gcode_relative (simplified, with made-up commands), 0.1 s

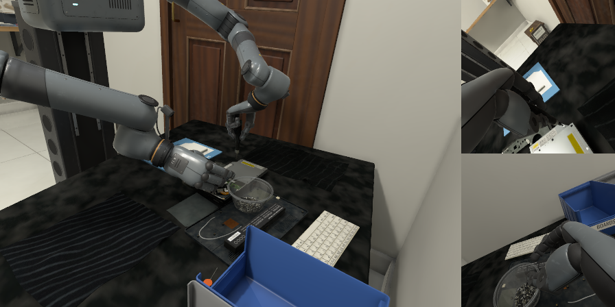R 552 -1 627, 30 81 -50, 94 -35 1, 8, tips 17 29 123, 25 63 125, 6 44 75, -13 40 66. L 421 256 614, -3 -3 -100, 100 -6 -3, 8, tips 16 -34 123, 25 -58 124, 6 -59 124, -14 -43 56. Base. Camera 883 -468 960, -50 74 -44, 81 59 7

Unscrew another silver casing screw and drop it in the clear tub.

T2 G91 G1 X0.0 Y-0.7 Z-1.1 A0.0 B0.0 C0.0 S0.0
